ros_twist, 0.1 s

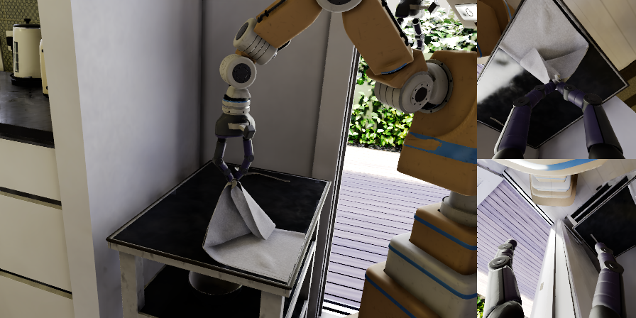R 280 45 1110, 0 0 -100, 0 100 0, 126, tips 0 -74 146, 0 74 147. L 171 621 842, 0 0 -100, 0 100 0, 0, tips 0 8 146, 0 -8 147. Camera -581 973 1182, 85 -41 -34, -42 -91 5

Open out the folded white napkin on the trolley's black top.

right_twist: {linear: {x: 0.000, y: 0.000, z: 0.000}, angular: {x: 0.00, y: 0.00, z: 0.00}}
right_gripper: {position: 0.126}
right_thumb: {thumb_x: 0.000, thumb_y: 0.000, thumb_z: 0.000}
right_index: {index_x: 0.000, index_y: 0.000, index_z: 0.000}
left_twist: {linear: {x: 0.141, y: 0.145, z: -0.004}, angular: {x: 0.29, y: -0.07, z: 0.01}}
left_gripper: {position: 0.000}
left_thumb: {thumb_x: 0.000, thumb_y: 0.000, thumb_z: 0.000}
left_index: {index_x: 0.000, index_y: 0.000, index_z: 0.000}
